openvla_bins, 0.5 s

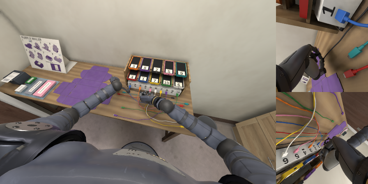R 54 -2 665, -8 -68 73, -83 45 33, 0, tips 21 44 81, 18 47 124, 6 43 74, -10 41 66, -22 38 59. L -221 -60 823, -57 32 76, -18 85 -50, 4, tips 17 -33 106, 19 -61 107, 7 -45 65, -10 -42 58, -22 -41 53. Base. Head 14 55. Camera 667, 0 -57 -82

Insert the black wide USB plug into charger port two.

128 128 128 128 128 128 0 128 128 128 128 128 128 128 128 128 128 128 128 128 128 128 73 87 92 151 146 142 4 128 128 128 128 128 128 128 128 128 128 128 128 128 128 128 128 128 128 128 128
